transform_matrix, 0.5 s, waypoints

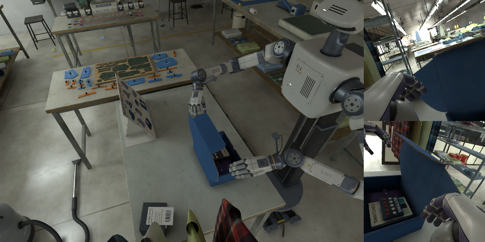R 523 -211 961, -18 38 -91, 71 69 15, 46, tips 15 17 124, 21 78 125, 4 80 125, -12 79 122, -27 81 109. L 510 180 981, 43 -39 -81, -89 -6 -45, 66, tips 15 -9 125, 21 -89 126, 4 -91 125, -12 -89 122, -27 -91 109. Base. Camera 874 604 1799, -19 -68 -71, -95 30 -4
right matrix: -0.683 0.708 -0.180 0.523 0.617 0.691 0.377 -0.211 0.391 0.146 -0.909 0.961; gripper: 0.046; thumb: 0.015 0.017 0.124; index: 0.021 0.078 0.125; middle: 0.004 0.080 0.125; ring: -0.012 0.079 0.122; little: -0.027 0.081 0.109
left matrix: -0.129 -0.891 0.434 0.510 -0.918 -0.059 -0.392 0.180 0.375 -0.449 -0.811 0.981; gripper: 0.066; thumb: 0.015 -0.009 0.125; index: 0.021 -0.089 0.126; middle: 0.004 -0.091 0.125; ring: -0.012 -0.089 0.122; little: -0.027 -0.091 0.109
base: 0.000 0.000 0.000

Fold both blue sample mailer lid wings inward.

right matrix: -0.378 0.913 -0.153 0.570 0.724 0.395 0.565 -0.220 0.577 0.103 -0.810 1.004; gripper: 0.045; index: 0.021 0.077 0.125; middle: 0.004 0.076 0.125; ring: -0.012 0.077 0.122; little: -0.028 0.079 0.109
left matrix: -0.117 -0.976 0.183 0.544 -0.820 -0.009 -0.572 0.224 0.560 -0.216 -0.800 1.017; gripper: 0.054; thumb: 0.015 -0.013 0.124; index: 0.021 -0.082 0.125; middle: 0.004 -0.081 0.125; ring: -0.012 -0.081 0.122; little: -0.027 -0.083 0.110
